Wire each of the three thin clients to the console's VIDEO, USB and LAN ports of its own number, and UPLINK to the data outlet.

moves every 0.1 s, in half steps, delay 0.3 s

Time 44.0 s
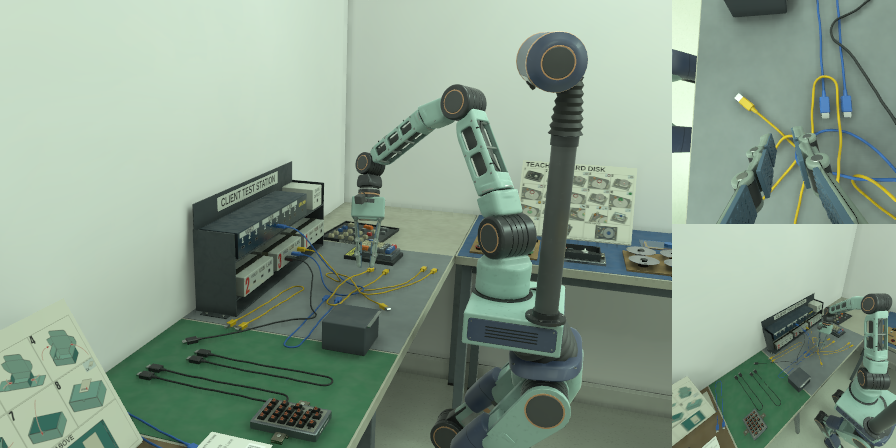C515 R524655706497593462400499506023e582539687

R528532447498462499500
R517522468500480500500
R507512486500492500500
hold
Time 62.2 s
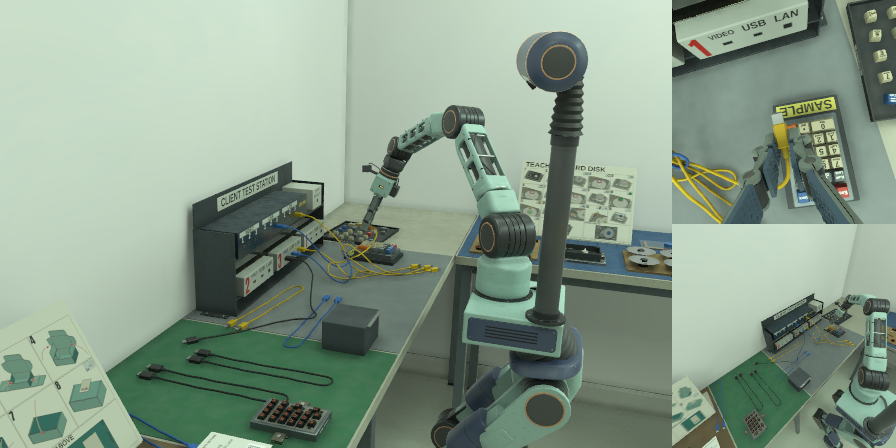C515 R528650791464592512533500594013e586554707

B513494500
B527488500
B539483500
B544481500
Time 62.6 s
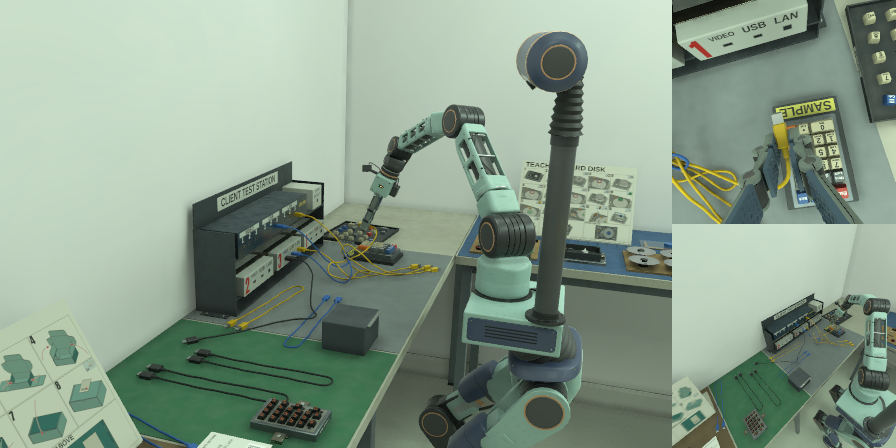C515 R527649792464592513533500594013e586554707

B541482500
B529487500
B513494500
hold
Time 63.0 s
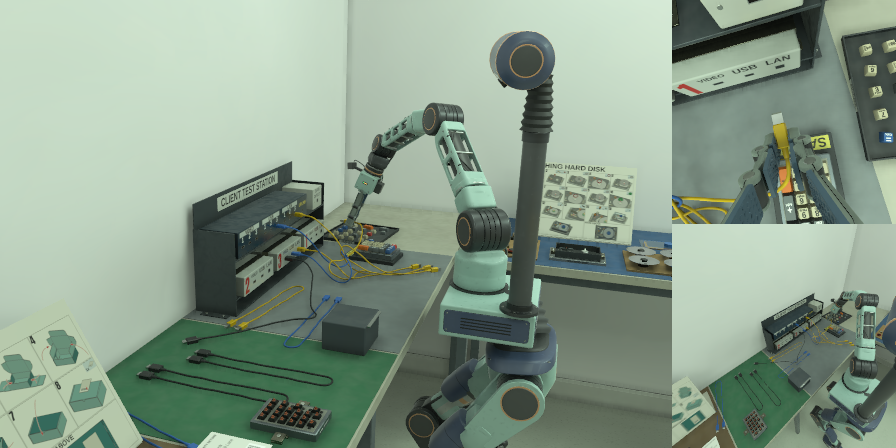C515 R514650804464592512533500594013e574554718

hold
R500500500500500500500 B501500500
hold
R497510501
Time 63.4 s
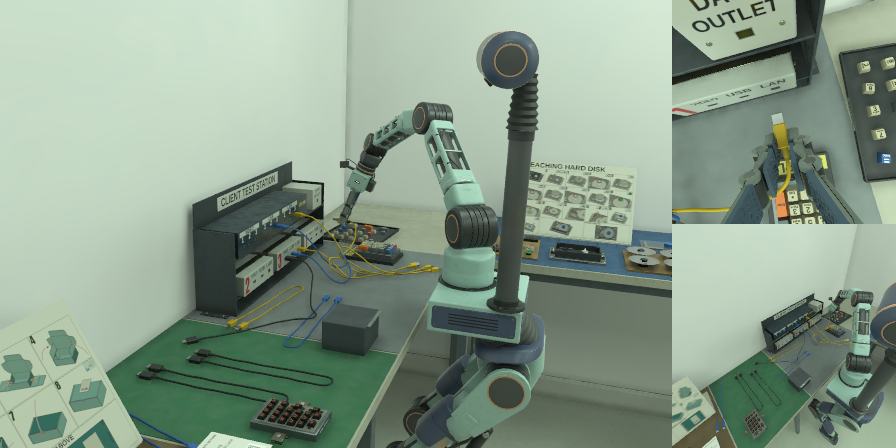C515 R510650808464592512533500594013e568554724

R498522499
R490536502
R477550506
R470546509
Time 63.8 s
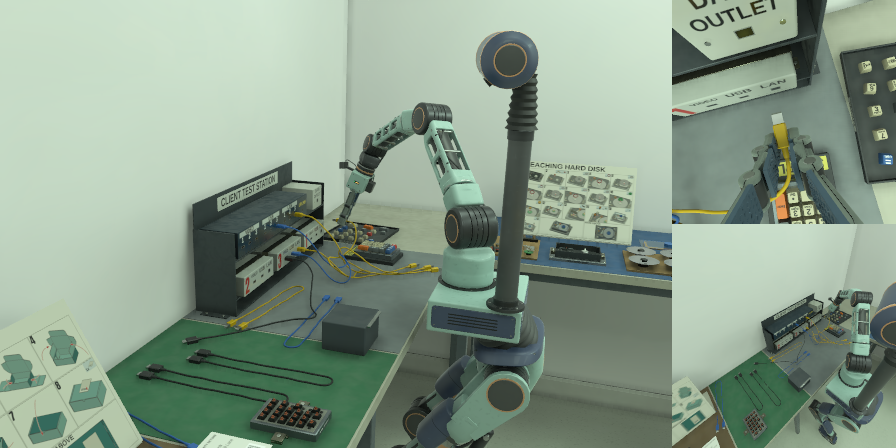C515 R509651808464593512533500594013e568554724

R472532510
R480514508
hold
hold
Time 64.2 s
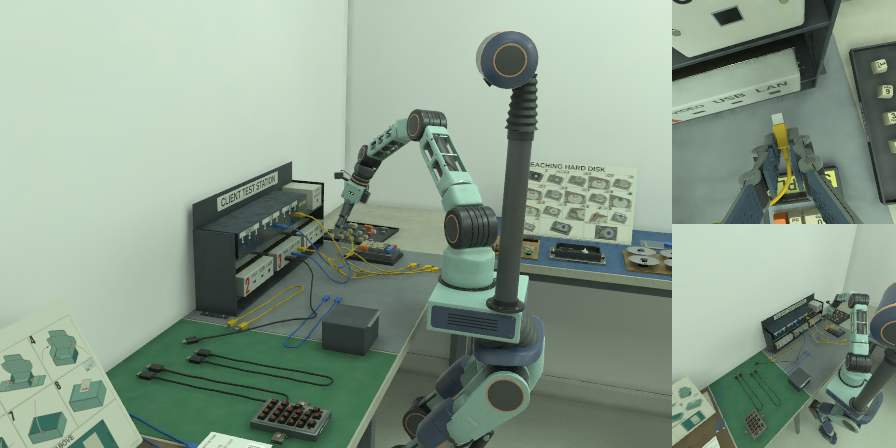C515 R504661810464593512533501594013e564561729

hold
hold
hold
hold
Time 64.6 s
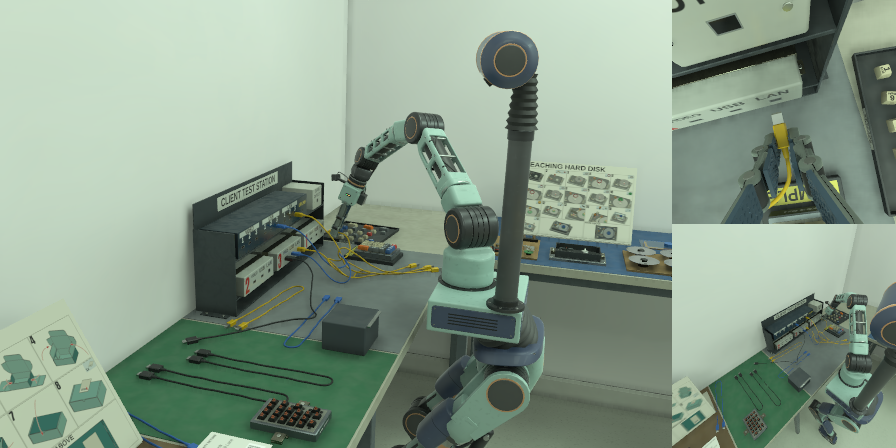C515 R503662810464593512533500594013e563562729

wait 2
R499500502
R495500504
R493500505
R490502506503500499500
R490502506
R491500504
R491500504
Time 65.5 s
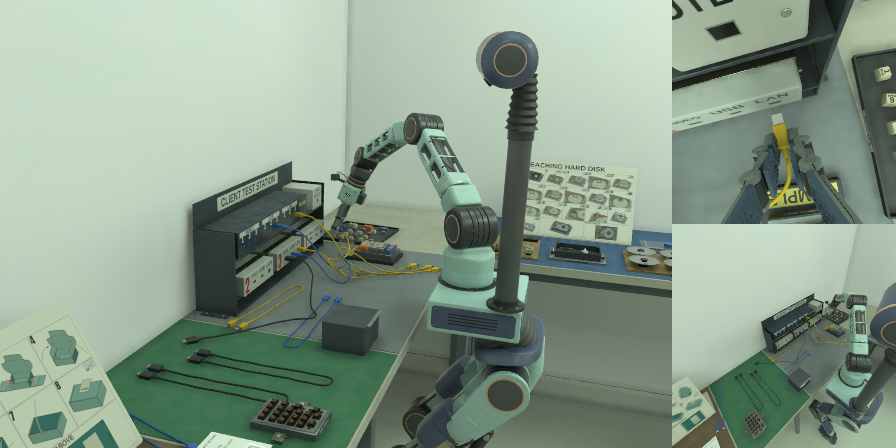C515 R502662811464593512533500594013e563562730

R489500503
R489500503
R491498504
R489498503
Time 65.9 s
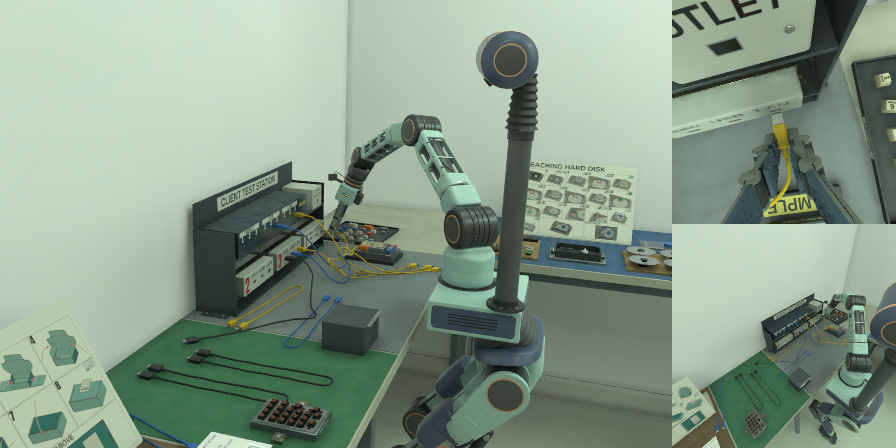C515 R500662812464593513533499594013e561564730

R486498506
R485498508
R483498507
R480496508
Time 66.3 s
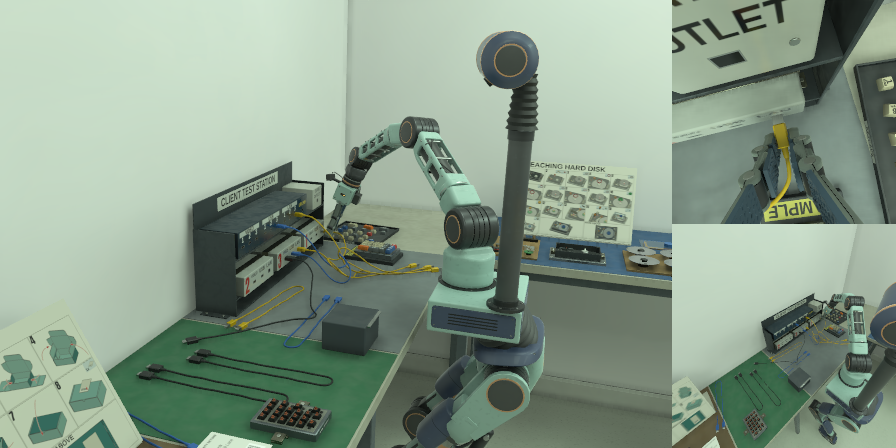C515 R498662813465593513532499595013e560565730

R478496509
R475496509
R472496510
hold
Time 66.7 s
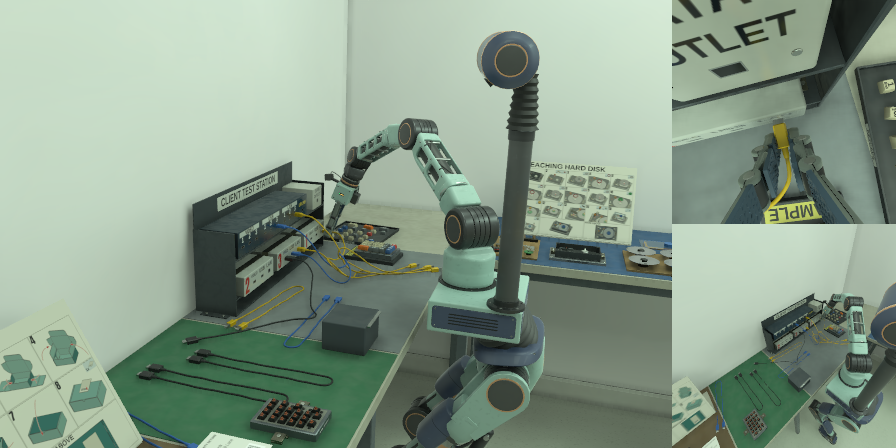C515 R497662813465593512532500595013e559566731

R477496510
hold
hold
R494496503
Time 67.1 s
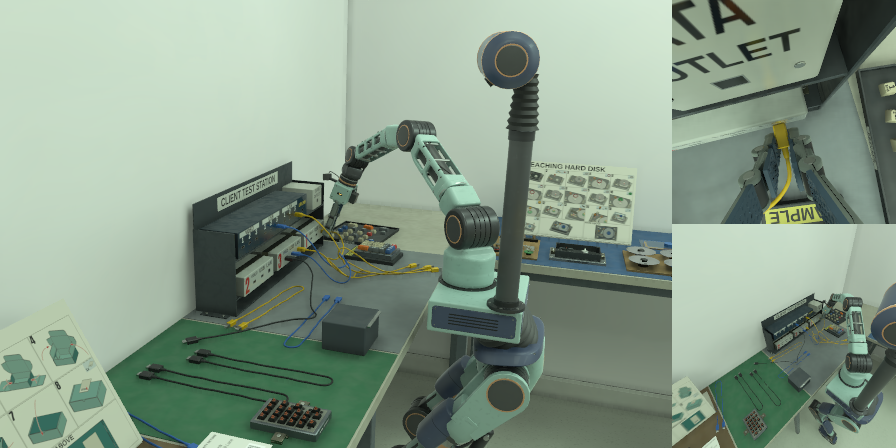C515 R496662813466593512532500595013e558568731

R505498498
R509498496
hold
R506496497
